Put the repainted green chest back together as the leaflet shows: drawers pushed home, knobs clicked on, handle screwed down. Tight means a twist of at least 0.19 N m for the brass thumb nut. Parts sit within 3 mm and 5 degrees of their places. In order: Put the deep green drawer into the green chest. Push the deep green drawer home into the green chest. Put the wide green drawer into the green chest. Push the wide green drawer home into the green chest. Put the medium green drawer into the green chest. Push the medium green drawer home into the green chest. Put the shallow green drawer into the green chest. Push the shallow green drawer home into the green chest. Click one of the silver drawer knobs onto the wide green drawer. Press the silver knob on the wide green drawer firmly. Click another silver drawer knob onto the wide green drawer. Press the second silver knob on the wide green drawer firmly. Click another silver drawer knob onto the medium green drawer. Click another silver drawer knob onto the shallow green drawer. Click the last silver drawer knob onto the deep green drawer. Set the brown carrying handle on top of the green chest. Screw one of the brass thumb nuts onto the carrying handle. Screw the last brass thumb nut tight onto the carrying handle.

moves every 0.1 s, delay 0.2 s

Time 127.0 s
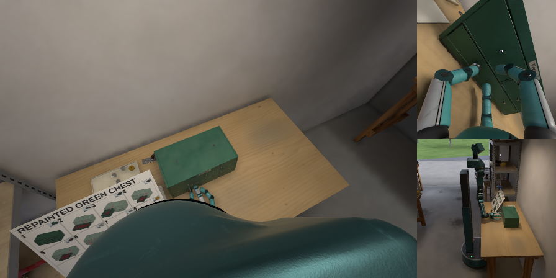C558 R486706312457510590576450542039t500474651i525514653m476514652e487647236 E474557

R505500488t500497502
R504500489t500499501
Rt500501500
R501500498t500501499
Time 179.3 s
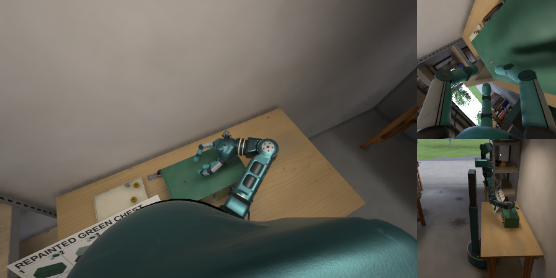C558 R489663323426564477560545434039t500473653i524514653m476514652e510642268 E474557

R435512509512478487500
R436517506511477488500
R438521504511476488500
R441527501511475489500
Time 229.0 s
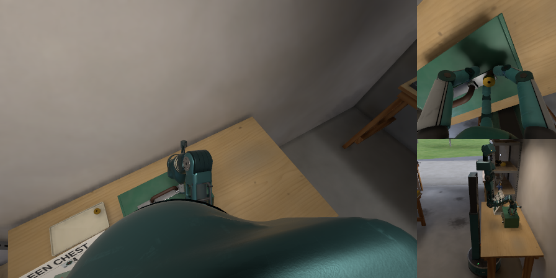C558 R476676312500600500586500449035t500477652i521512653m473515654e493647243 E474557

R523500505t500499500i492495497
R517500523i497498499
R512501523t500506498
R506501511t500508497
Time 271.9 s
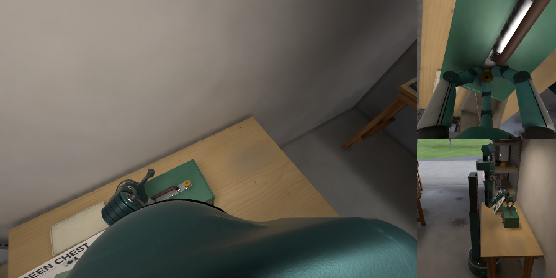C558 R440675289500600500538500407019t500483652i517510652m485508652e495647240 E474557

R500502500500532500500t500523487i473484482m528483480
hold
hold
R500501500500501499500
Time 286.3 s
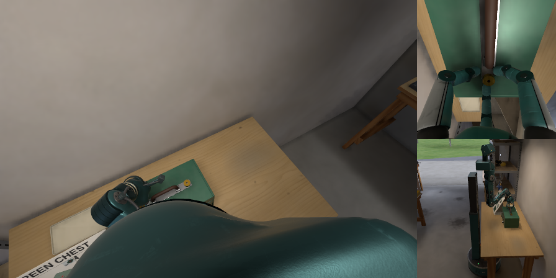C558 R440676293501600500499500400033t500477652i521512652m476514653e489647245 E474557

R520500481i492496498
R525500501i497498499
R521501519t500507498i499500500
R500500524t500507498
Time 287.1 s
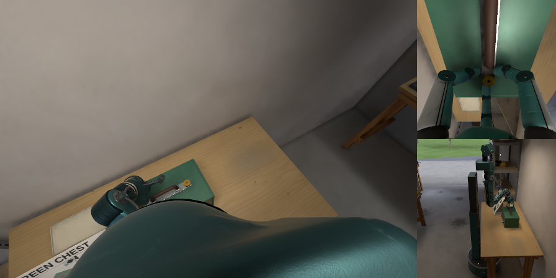C558 R439676293501600500499500400034t500477652i523514653m477513653e488647245 E474557

R510500495500475500500t500499500i492495498
R514500504500466500500
R508499504500465501500i498499500
R502499502500476501500i501500500
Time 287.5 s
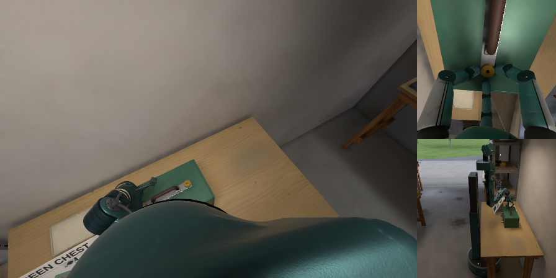C558 R440676289502600500522499403032t500476653i521512652m479512653e495648242 E474557

hold
hold
R499500499
hold
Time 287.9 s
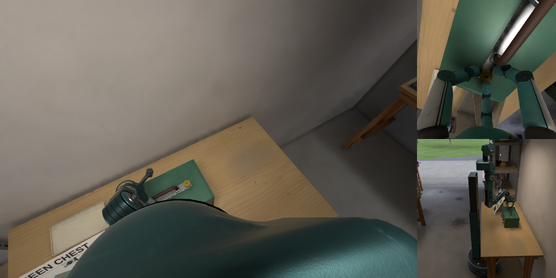C558 R440676289501600500549500413032t500475652i521512652m479512653e496647239 E474557

hold
Rt500504500i496498500m504498500
R500501500500501501500t500505500m505497500
R500501499t500505500i496498500m505497500
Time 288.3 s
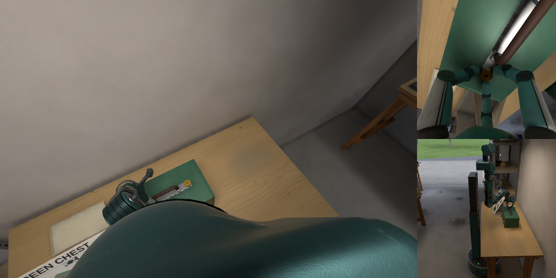C558 R440676289501600500548500412032t500476652i521512652m479512653e497647240 E474557

Rt500505500i496498500m505497500
R500500499500501500500t500501499i499499499m502499499
R500500499500504500500t500512494i485491492m515492491
R500500500499514500500t500522488i473484482m527485481
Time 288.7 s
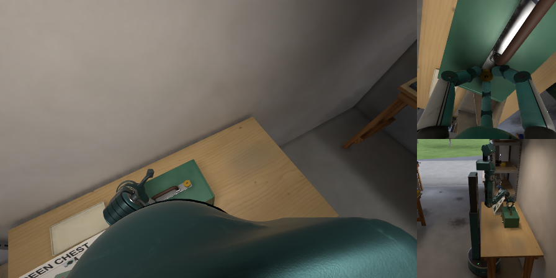C558 R440676289500600500548500412023t500480653i518510653m484509653e497647239 E474557

R500500500499524500500t500529482i466480473m533481472
R500499500500531500500i467481474m532481474
R500499499500532500500t500528483
R500499499500521499500i468481475
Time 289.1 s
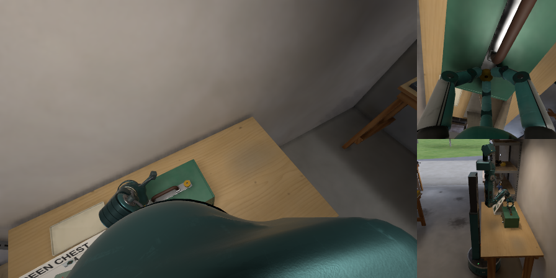C558 R440676289500600499530499405019t500481652i516509651m486508651e496647240 E474557

Rt500527484i468481475
R500499499500501500500
hold
R500499499500503500500
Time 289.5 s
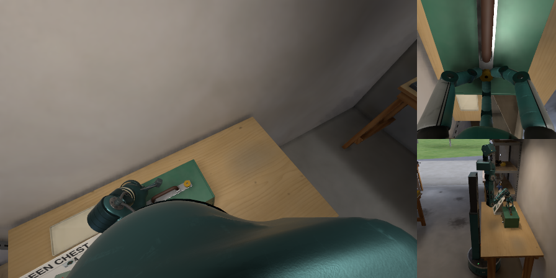C558 R440676288500600500500500400019t500482651i515509651m486508651e492647242 E474557

R500499499500515500500
R500499499500525500500
R500499499500520500500
hold
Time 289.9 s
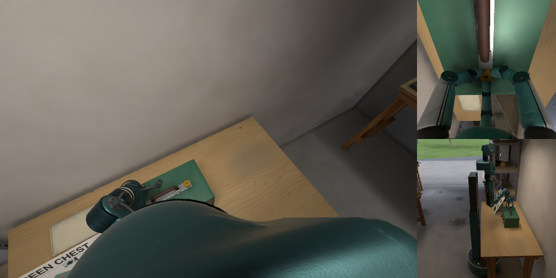C558 R440676289500600500487500401018t500482651i515509651m486508651e490647243 E474557

hold
Rt500521489i475485483m525485483
Rt500507497i491494496m509494496
Rt500499500i501500500m499500500
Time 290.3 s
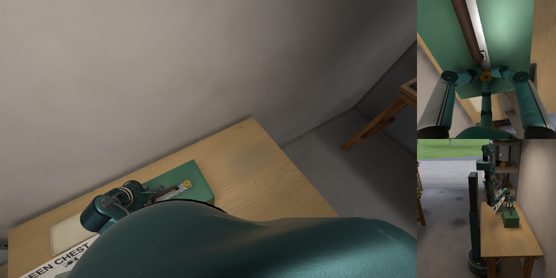C558 R440676289500600500475500403019t500481651i516509651m486508651e488647244 E474557

Rt500499500
Rt500499499i501501499m499501499
Rt500499499i502501499m499501499
Ri502501500m498501500
Rt500499500
hold
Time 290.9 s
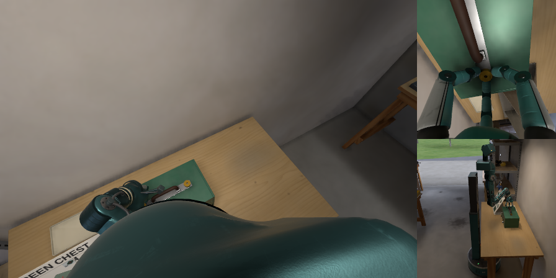C558 R440676289500600500475500403025t500478651i518510651m483510651e488647244 E474557

hold
R500500500500499500500
R500500500500494500500i501501500m498501500
R500500500500487500500i502501501m497502501
R500499500500484500500t500499501
R500499500500482500500
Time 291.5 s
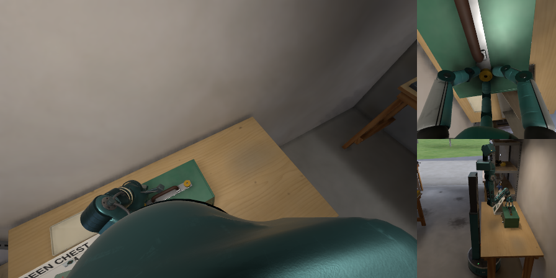C558 R440676288500600500480500402028t500477652i519511652m482511652e489647244 E474557

R501500500500476500500
R501500500500469500500
R500500500500465500500
R500500500500466501500
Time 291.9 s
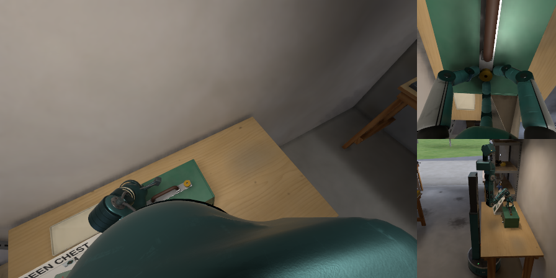C558 R440676289501600499512499401031t500476652i520512653m480512653e493647242 E474557

R500500500500479501500
hold
R500500500500499500500
hold
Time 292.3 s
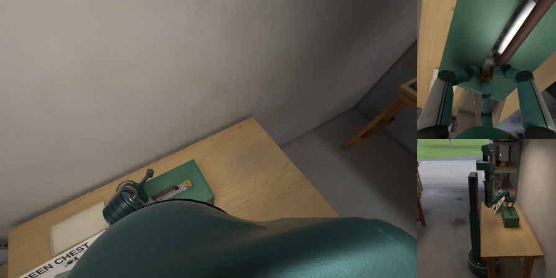C558 R440676289500600500548500412031t500476652i521512653m480512653e497647239 E474557

hold
Rt500503500i497499500m503498500
R500500500500501500500t500505500i496497500m505497500
Rt500505500
Rt500501500i495497500m505497500
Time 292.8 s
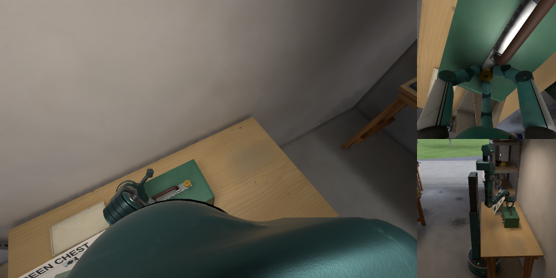C558 R440676289500600500548500412026t500478653i519511653m482511653e497647239 E474557

R500500500500502500500t500499500i500500499m505497500
R500500500500505500500t500507497i493496496m507496496
R500500500500514500500t500519491i479488487m519489487
R500500500500524500500t500524488i473484483m525485482
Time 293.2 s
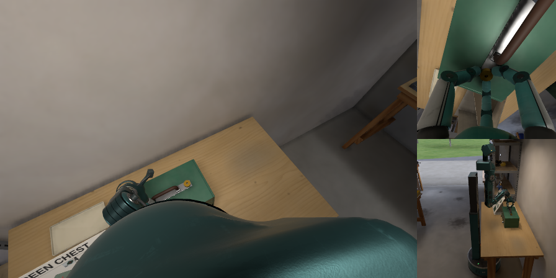C558 R440676289500600500546500411023t500478653i518510653m485509653e497647239 E474557

R500500500500531500500m524486483
R500499500500531500500t500523488i473484482m525485482
R500499500500521500500t500525486i471483479m528483479
Rt500527484i468481476m531482475
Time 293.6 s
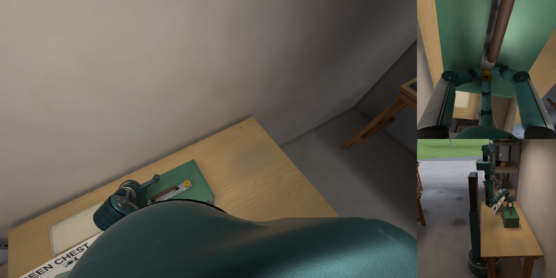C558 R440676288500600499513500401019t500481652i516509652m486508652e494647241 E474557

Rt500529482i467480474m532481473
hold
Ri467480474m532481474
hold
R500499499
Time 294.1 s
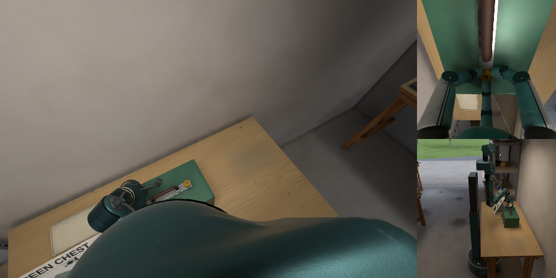C558 R440676288500600499501499400019t500482652i516509652m486508652e492647242 E474557

R500498499
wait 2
R500498499500516500500
R500498499500528500500
R500499499500522499500
R501499500500509499500
Ri467480474m529483476
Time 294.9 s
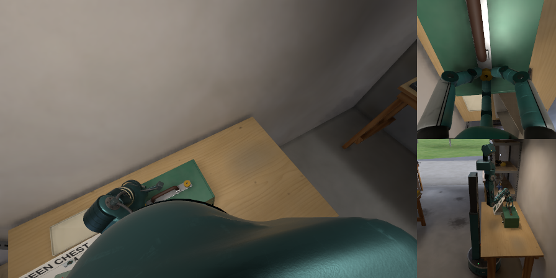C558 R440676288499600499482499402018t500481652i516509652m487507651e490647244 E474557

Ri467479474
Rt500523488i473483482m523486483
R503499499t500508497i490494496m509495496
Rt500499500i501500500m499500500
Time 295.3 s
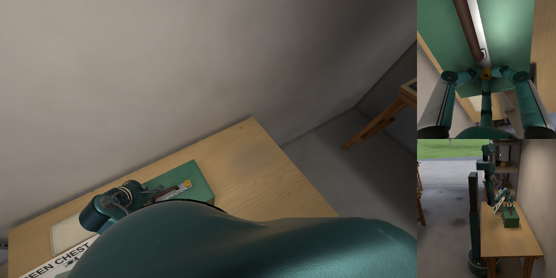C558 R440676289500600500475499403018t500481652i516509652m488507651e488647244 E474557

Rt500499500
Rt500499499i501501499m499501499
Rt500499499i502501500m499500499
Rt500498499i503502500m499501499
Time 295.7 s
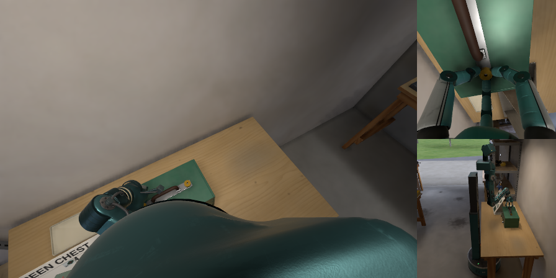C558 R440676288500600500475500403023t500477653i517510652m486508652e488647244 E474557

Ri502501500
hold
Rt500501500
R500499500500499500500
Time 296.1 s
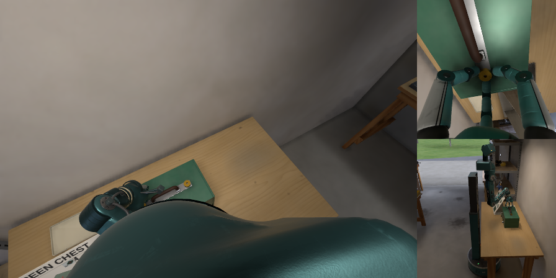C558 R440676288500600499475499403028t500475652i520511652m484510651e488647244 E474557

R500499500500494500500
R500500500500487500500
R500500500500484500500
R500500500500482500500
R500500500500476500500m497501500
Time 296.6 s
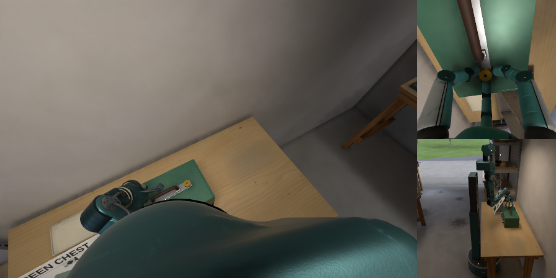C558 R440676288500600499487499401027t500476652i520511652m484509651e490647243 E474557

R501500500500469501500i501501501m496502501
R501500500500465501500
R500500500501466501500t500499500
R500499500501479501500m498501501
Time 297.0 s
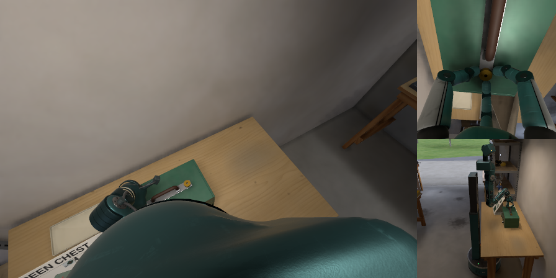C558 R440676288501600499518499402029t500476652i520511652m482510651e494647241 E474557

R500499500500492500500
R500500500
hold
hold
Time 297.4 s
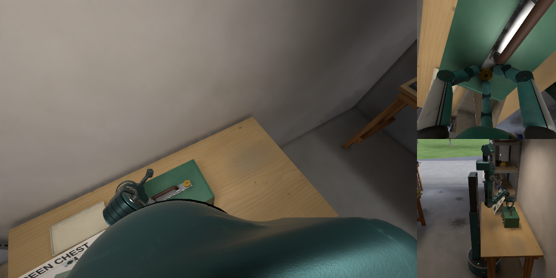C558 R440675288500600500549500413032t500476652i521512653m479512653e497647239 E474557

hold
hold
R500501500
R500501500
hold
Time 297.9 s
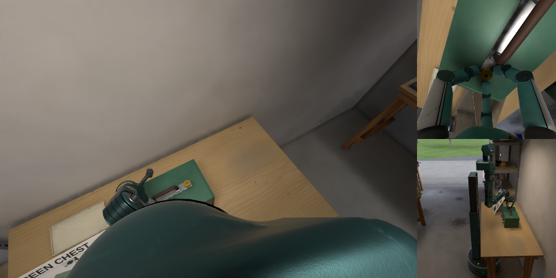C558 R440676288500600500549500413032t500475652i521512653m479512653e497647239 E474557

hold
R500500500500501500500t500504501i495497500m505497500
hold
Rt500504501i495497500m505497500
Rt500501500i499499500m505497500
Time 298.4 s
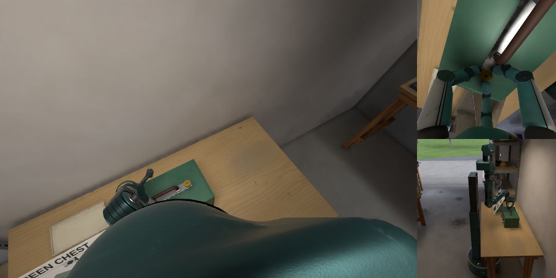C558 R440676288500600500548500412028t500477653i519511653m481511653e497647239 E474557

R500500500500502500500m505497500
R500500500500505500500m503498499
R500500501500514500500t500514495i484491492m513492492
R500501501500524500500t500522489i474485483m523486483
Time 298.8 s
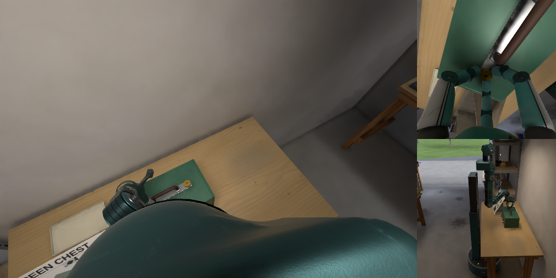C558 R440676288500600500547500412023t500478653i518510653m485509653e497647239 E474557

R500500501500531500500t500524488i473484482m525485482
R500500501500532500500t500524487i472484481m526485481
R501500501500521500500t500527485i469482478m528484479
Rt500528483i466480474m531482475
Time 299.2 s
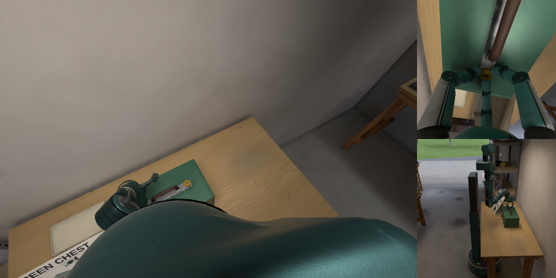C558 R440676289500600500513500401019t500480653i516509652m487507652e493647242 E474557

Rt500529482i465479472m533481473
R500499500500501499500
hold
hold
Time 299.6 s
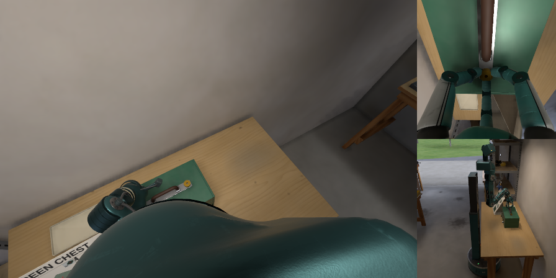C558 R440676289500600500501500400018t500481652i516509652m487508652e492647242 E474557

hold
hold
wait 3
R500498500500515500500
R500498500500527500500
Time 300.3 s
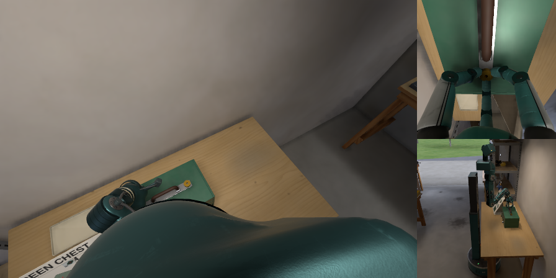C558 R440676289500600500501500400018t500481652i516509652m487508652e492647242 E474557

R500499500500522500500
R502499501500510500500
Ri465479472m529483476
hold
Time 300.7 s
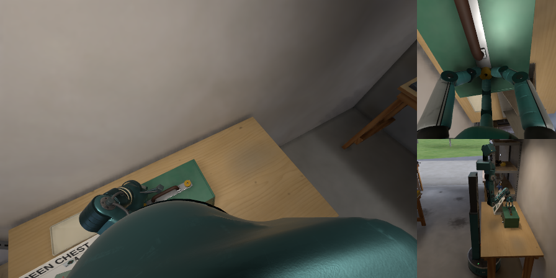C558 R440676288500600500476500403018t500479652i516509652m489506651e489647244 E474557

R503499501t500524488i473483481m523487483
Rt500508496i490494495m509495495
Rt500499500i501500500m499500500
Rt500499500
Rt500499500i502501500m499500500
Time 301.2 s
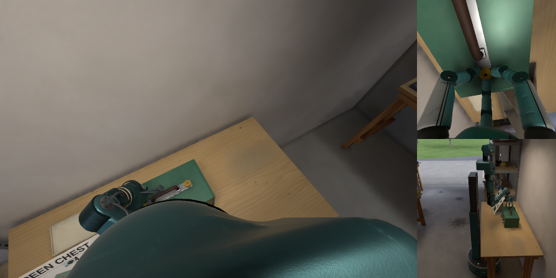C558 R440676288500600499475499403019t500478653i516509653m488507651e489647245 E474557

Rt500499499m500500499
Rt500495499i505503500m495503499
Rt500490500i510506500m487508499
Rt500485500i513508500m480512499
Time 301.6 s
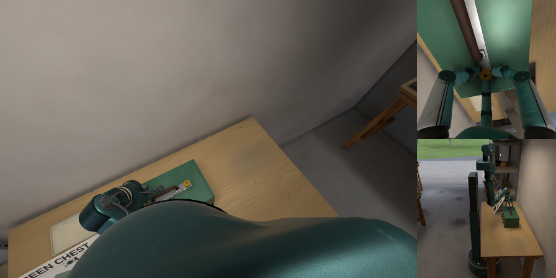C558 R440676289500600500474499403027t500475652i519511653m484509652e488647245 E474557

Rt500484500i515509500m481511501
Ri512507500m488507501
Rt500495500
hold
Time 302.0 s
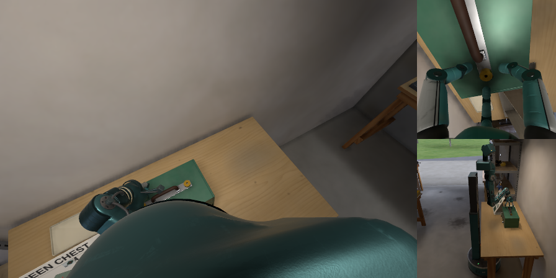C558 R440676289500600499474499403063t500459652i533519653m465520652e488647244 E474557

hold
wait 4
R500498500500499500500
R500490500500492500500
R500480501502487500500
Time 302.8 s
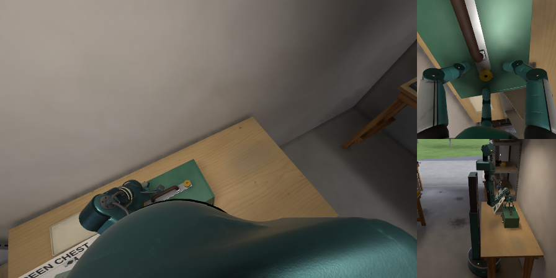C558 R440676289500600499474499403071t500456652i538522653m463522652e488647245 E474557

R501467508508492499500
R503458515515502498500
R504453518519508498500
R506451518521511499500
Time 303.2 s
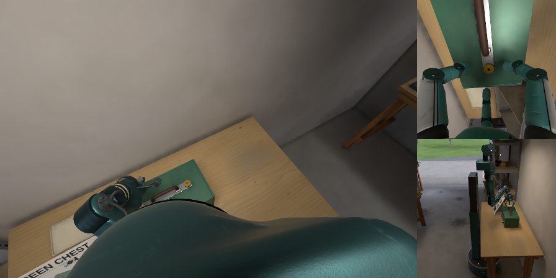C558 R441663292501599511484511402071t500456652i538522653m463522652e485647246 E474557

R508448515522513500500
R509451511520513501500
R506469506513508501500
R503488502
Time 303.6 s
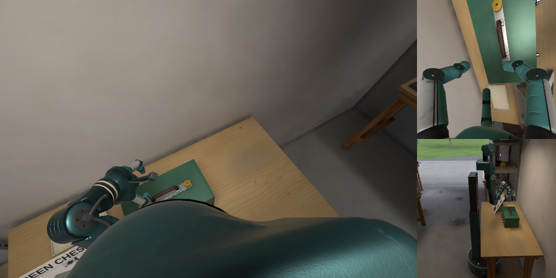C558 R444641299505592539468539414071t500456652i538522653m463522652e476645247 E474557

hold
hold
hold
hold
R499501500
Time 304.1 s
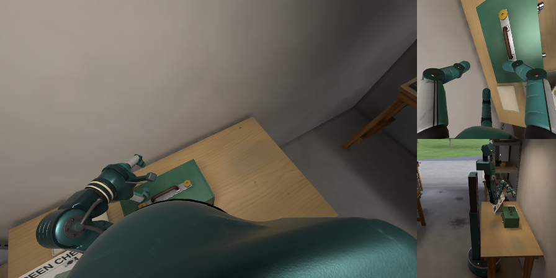C558 R445638300506590543466542416071t500456652i538522653m463522652e475645247 E474557

R499501501
R499501501
hold
hold
